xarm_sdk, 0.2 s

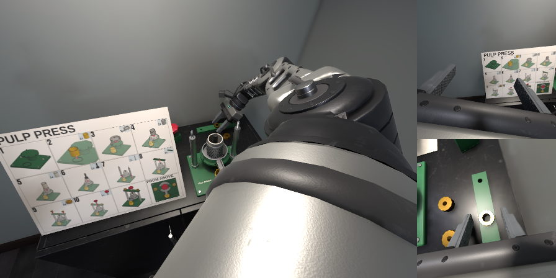R 368 -582 17, 41 48 -78, 76 -65 0, 52. L 425 150 424, 69 -61 -39, -72 -63 -30, 110. Base. Head -57 47. Camera 83 -67 556, 37 -57 -73, -84 -54 0
right.set_servo_cartesian([367.6, -582.1, 16.9, -179.9, -39.0, 49.3])
right.set_gripper_position(405)
left.set_servo_cartesian([424.5, 149.8, 423.5, -142.6, -60.6, -82.3])
left.set_gripper_position(850)
base.move(0.0, 0.0, 0.0)
head.move(-57.2, 46.9)

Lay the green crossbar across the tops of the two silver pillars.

right.set_servo_cartesian([367.9, -582.6, 16.9, -180.0, -39.0, 49.3])
right.set_gripper_position(165)
left.set_servo_cartesian([424.6, 149.8, 423.5, -142.6, -60.6, -82.3])
